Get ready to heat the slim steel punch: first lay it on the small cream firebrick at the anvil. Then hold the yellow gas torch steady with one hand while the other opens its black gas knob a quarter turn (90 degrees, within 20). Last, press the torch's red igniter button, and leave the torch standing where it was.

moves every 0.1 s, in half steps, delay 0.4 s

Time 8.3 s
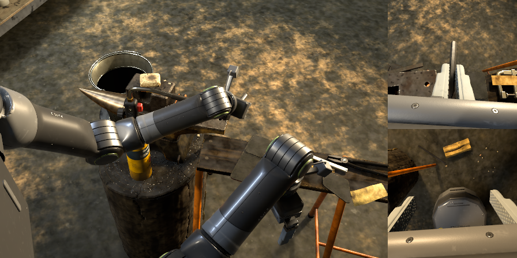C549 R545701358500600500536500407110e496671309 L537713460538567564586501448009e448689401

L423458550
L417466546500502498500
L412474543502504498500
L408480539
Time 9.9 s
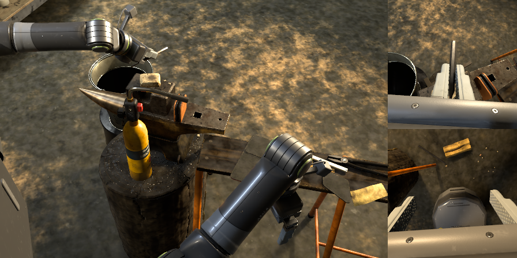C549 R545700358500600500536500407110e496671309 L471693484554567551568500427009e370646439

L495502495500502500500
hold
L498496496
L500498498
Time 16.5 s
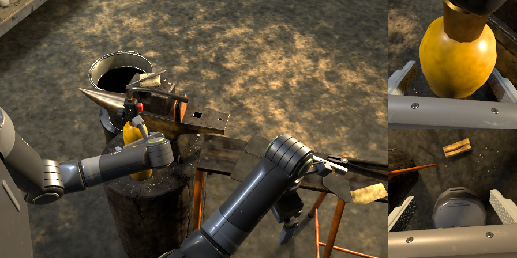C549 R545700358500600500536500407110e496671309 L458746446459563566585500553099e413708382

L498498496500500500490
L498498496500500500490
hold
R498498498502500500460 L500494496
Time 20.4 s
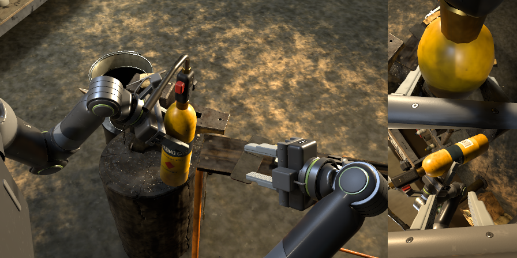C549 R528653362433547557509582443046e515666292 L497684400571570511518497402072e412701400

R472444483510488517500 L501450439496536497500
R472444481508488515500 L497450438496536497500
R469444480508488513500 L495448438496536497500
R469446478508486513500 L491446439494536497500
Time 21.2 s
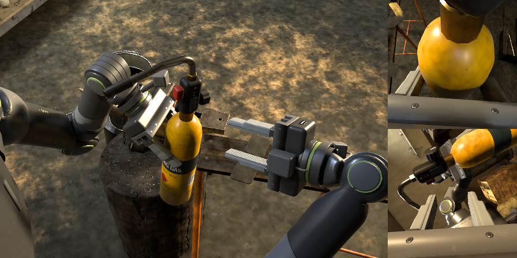C549 R517630356417523550497589455046e518662292 L499666375566568469464492407072e432692409

R470450471505484511500 L475442443495536495500
R470452471505484511500 L471442445496536497500
R471458473503486512500 L469444447496536497500
R473464479503486510500 L468446451497534494500
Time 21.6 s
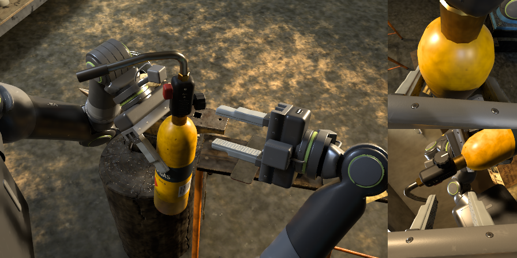C549 R511618352410511542492591458046e518660293 L496656363557565449439491421072e443686411

R478470481503488508500 L466450456497530494500
R480476484502492504500 L470458465498526496500
R483484490500494502500 L477468477498518498500
R487492493 L488480487498510500500
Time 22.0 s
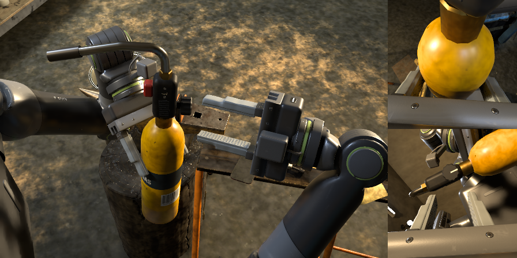C549 R505608347405502531489591460046e518658295 L490645351543562434420492441072e455678410

hold
hold
L498492496
R498498496
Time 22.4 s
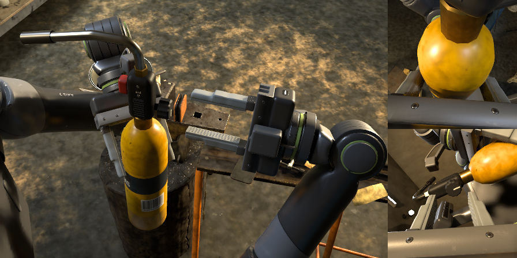C549 R501603344403498524488591461046e518657296 L484637344531561427410495457072e463672408

L498492496498500498500
hold
R495498495
hold
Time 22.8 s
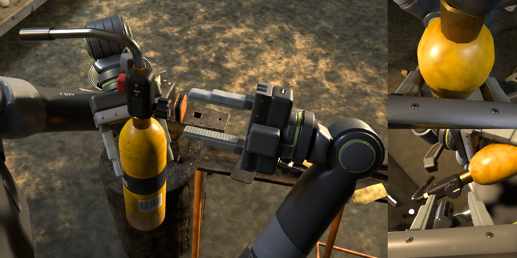C549 R501603344403498524488591460046e517658296 L484637344530561426409494459072e464672408

R495498495
hold
hold
R480498502500500502500 L496494498
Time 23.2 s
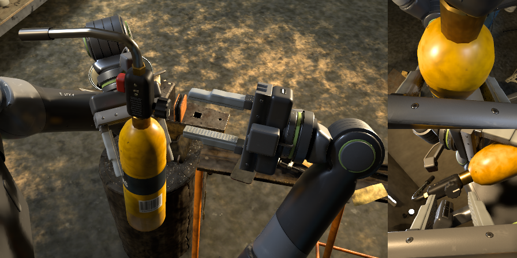C549 R500603344403498524488591460046e517658296 L484637344530560426409495459072e463672408

R464498506
R461498509
R464498506
R470498504
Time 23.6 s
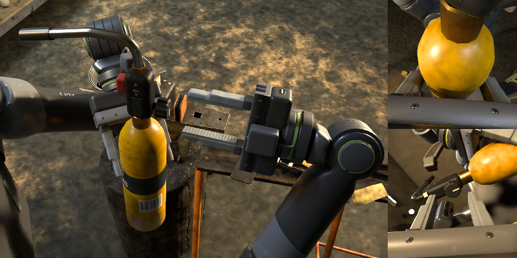C549 R500603344403498524488591460046e517658296 L484637344530560426409495459072e463672408

R476498501
R486498498
hold
hold
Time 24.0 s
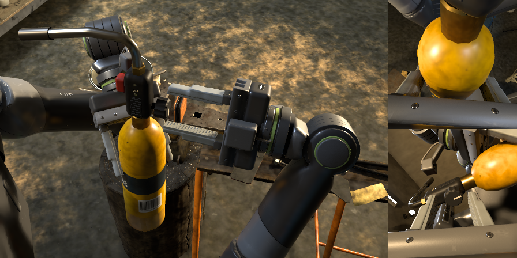C549 R493603346403497524487591460046e513661300 L484637344530560426409495459072e463672408

R498500496500500500460
R498500496500500500460
R498498496500500500460
hold
hold
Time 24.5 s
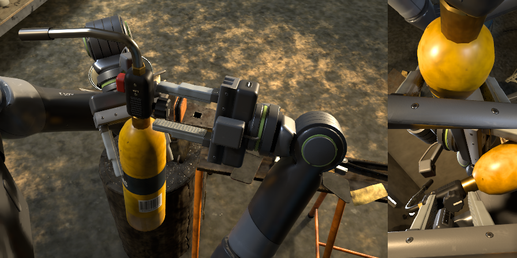C549 R490603347403497524487591460046e511662302 L484637344530560426409495459072e463672408

hold
R498498496500500500464
hold
R498498496504500500500
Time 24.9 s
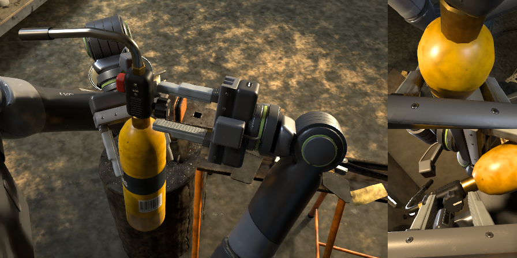C549 R490603347403497524487591460043e511662302 L484637344530560426409495459072e463672408

R498498496518502496500
R498498496537502491500
R498498496559502485500 L498494496
R498498496574502481500
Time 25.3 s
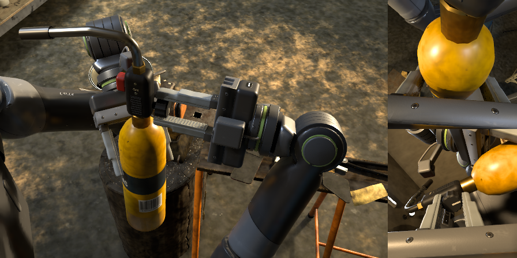C549 R490603347403497524488591460028e511662302 L484637344530560426409494459072e463672408

R498496496580502480500
R498498496582502480500
R498498496584504480500
R498498496582504480500
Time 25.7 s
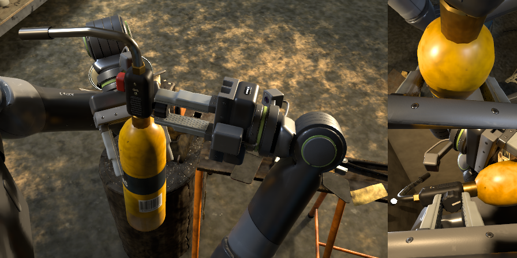C549 R490603347403497524496600493028e511662302 L484637344530560426409495459072e463672408

R498496496578504481500
R498496496572502481500
R498496496557502485500
R498498496541502491516
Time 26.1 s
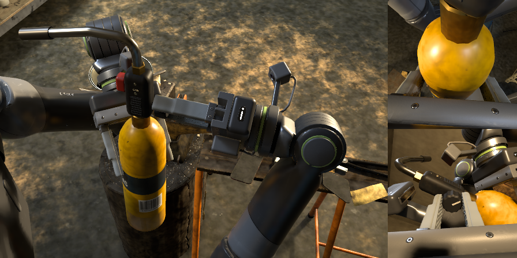C549 R490603347403497524511584553028e511662302 L484637344530560426409495459072e463672408

R498498496522502495500
hold
hold
R498498496500500500500
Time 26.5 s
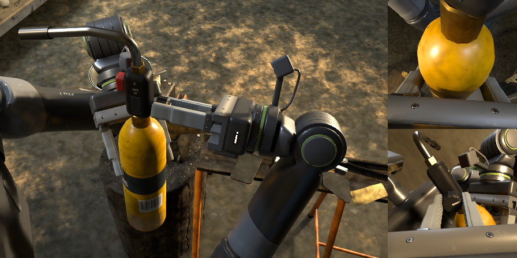C549 R490603347403497524520548586028e511662302 L484637344530560426409495459072e463672408

hold
hold
R521500489
R548500478
R565500456502502500500
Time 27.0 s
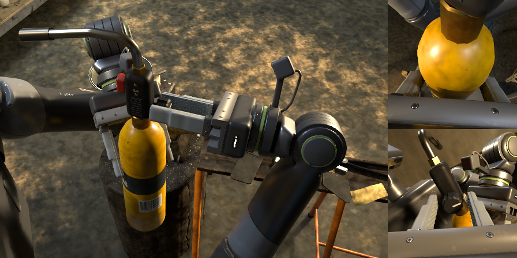C549 R490603347403497524521542588044e511662302 L484637344530560426409495459072e463672408

R569500433502504502500 L500494498500498500500
R565500422500506504500 L507502507500492502500
R555498423500506504500 L514514518500484502500
R541498437500504504500 L520528534498474504500
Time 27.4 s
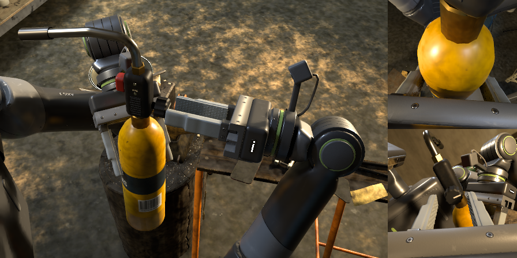C549 R497603344403497524521542588044e514660299 L484637344530560426409495459072e463672408

R527498454 L526536545499468506500
R511498476500500502500 L524540551501466508500
L523542554503464508500
R496500498 L521542554503464506500
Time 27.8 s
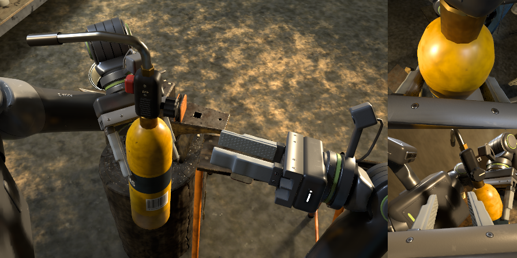C549 R511603328404494529524542587044e524659283 L487640347536561429413494451072e460673409

L519542554502464504500
L514542553502464504500
L512540553502464504500
L510538553502464504500
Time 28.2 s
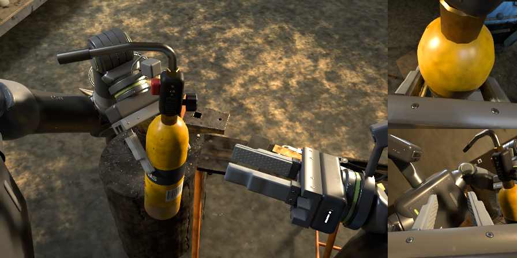C549 R514603324405493529524543587044e526659277 L493651359550564442430490429072e448680413

L508538553502464502500
L504538554502464502500
L502534554502464502500
L500532552502464500500
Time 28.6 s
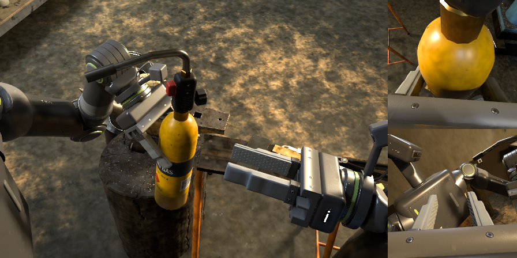C549 R514603324405493529524543587044e526659277 L498661371562567459452490413072e435687414

L498530551504464500500
L494528549502464500500
L492526549502464498500
L490526552502464498500
